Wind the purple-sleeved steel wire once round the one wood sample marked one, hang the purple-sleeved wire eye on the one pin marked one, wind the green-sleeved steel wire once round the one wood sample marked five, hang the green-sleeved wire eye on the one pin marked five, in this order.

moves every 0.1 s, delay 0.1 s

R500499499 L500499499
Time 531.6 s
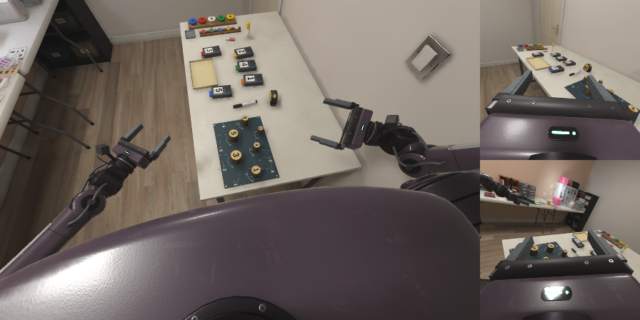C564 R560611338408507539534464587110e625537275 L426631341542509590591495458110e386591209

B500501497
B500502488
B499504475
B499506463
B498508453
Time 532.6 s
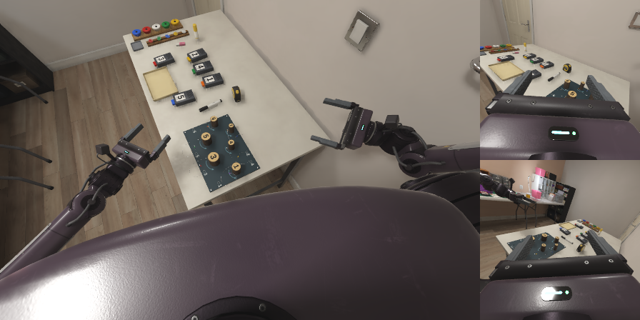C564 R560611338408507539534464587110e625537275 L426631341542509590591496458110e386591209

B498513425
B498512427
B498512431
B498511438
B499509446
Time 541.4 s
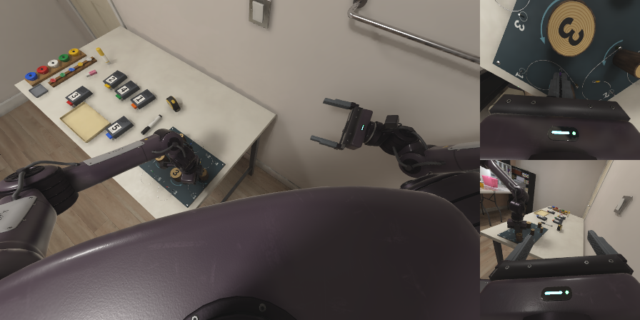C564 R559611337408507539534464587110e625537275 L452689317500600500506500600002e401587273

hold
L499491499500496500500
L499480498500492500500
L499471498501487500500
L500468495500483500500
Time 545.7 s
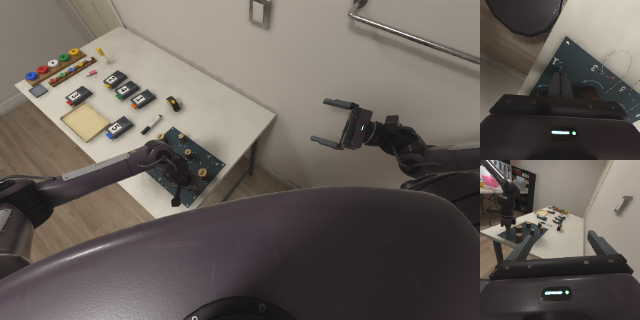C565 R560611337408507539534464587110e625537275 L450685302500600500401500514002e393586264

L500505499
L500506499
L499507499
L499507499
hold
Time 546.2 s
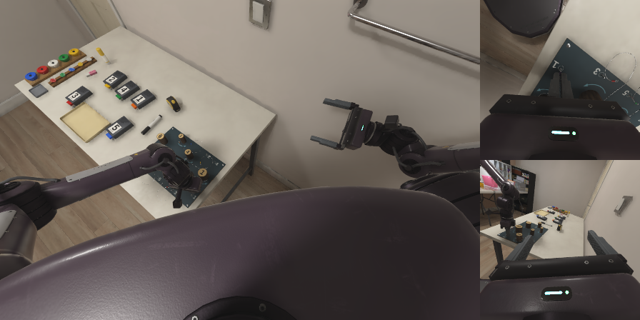C565 R560611337408507539534464587110e625537275 L450689302500600500401500514002e394588264

L500501499
hold
hold
L499500499500500499520
Le500497503
hold
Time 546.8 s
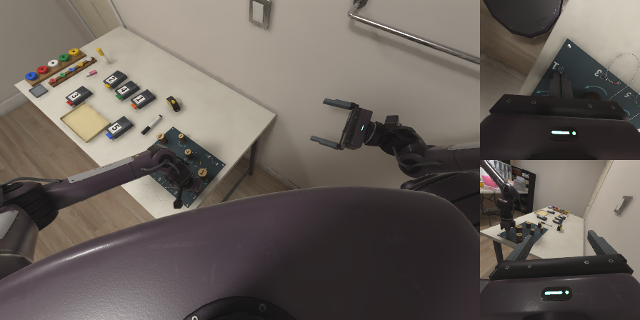C564 R559611337408507539534464587110e625537275 L450689302501600500401501514002e394587264

hold
hold
hold
L498497499
L499485499
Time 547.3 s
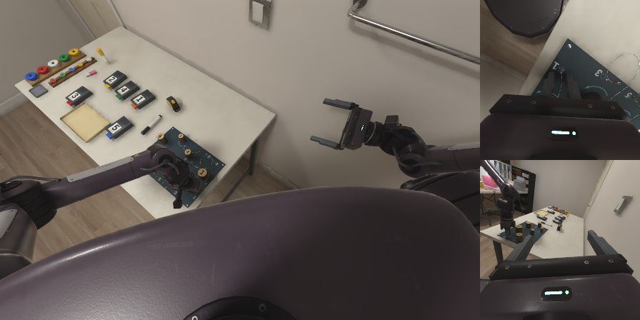C564 R559611337408507539534464587110e625537275 L450689302500600500401500514022e393587264

L499472500502502500494
L497465503508509501500
L493465505514517501500
L483471510515525503500
L474479514514531507500
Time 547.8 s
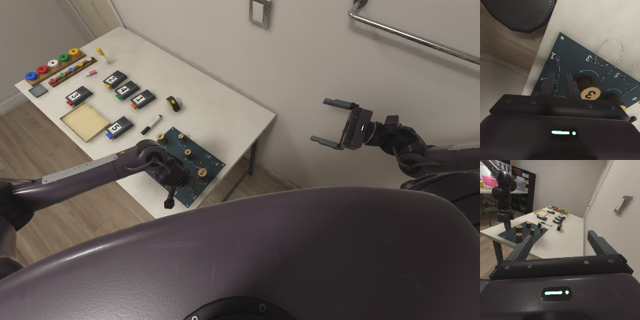C565 R559611337408507539534464587110e625537274 L447674304500599514405496532019e384578258

L468487516512535510500
L466492517509537513500e485479486
L465496516505538515500e490481493
L465498515501538515500e494483497
L465500514496537515500
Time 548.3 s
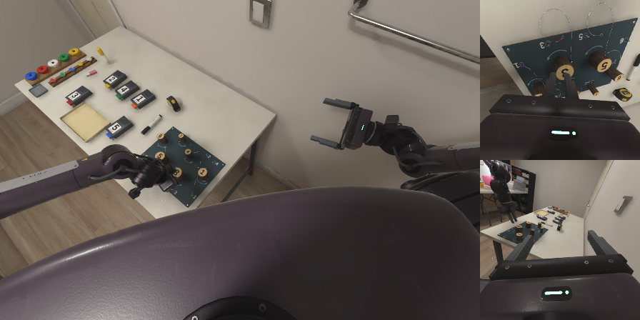C564 R560610337408507539534464587110e625536275 L430668314495595532451470582016e377566252

L465502513493537513500
L466504512489538510500
L466504511486538508500
L469505510485537505500
L473507508485534501500
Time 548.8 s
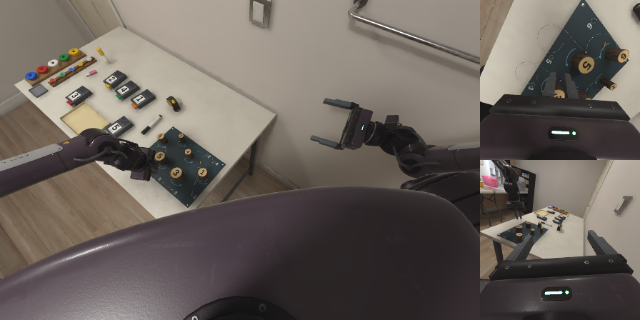C564 R560611337408507539534464587110e625537275 L411670321495598517524485596016e378562258

L479507506488528498500
L485507504491522498500e512497522
L491504501495512499500e509499516
hold
L500500498500500500500
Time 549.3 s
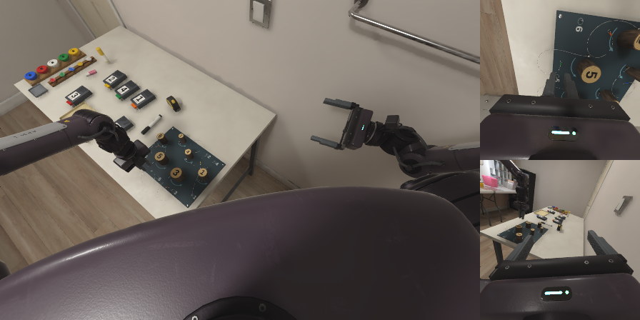C565 R560611337408507539534464587110e625536274 L402673324500600500559500581016e382561265

hold
hold
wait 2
L500500499
hold
hold
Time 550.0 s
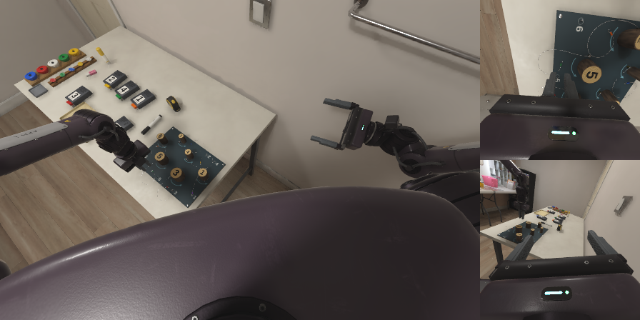C565 R560611337408507539534464587110e625537275 L403674324500600500559500581016e382561266

L500514499500505500500
L501529499500508500500
L501532498500506500500
L500527499
L500519499
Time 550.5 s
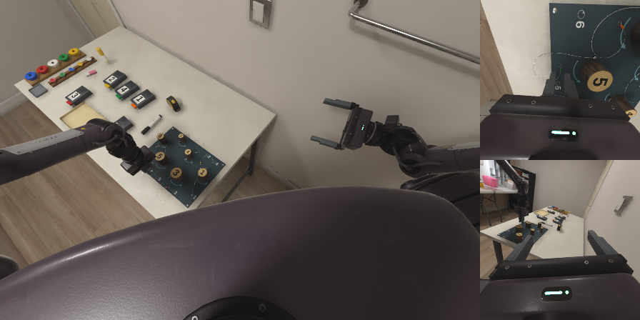C565 R560611337408507539534464587110e625537274 L403686324500600500566500575016e387568269

L500511499
L500505498
hold
L499501498500500500484
hold
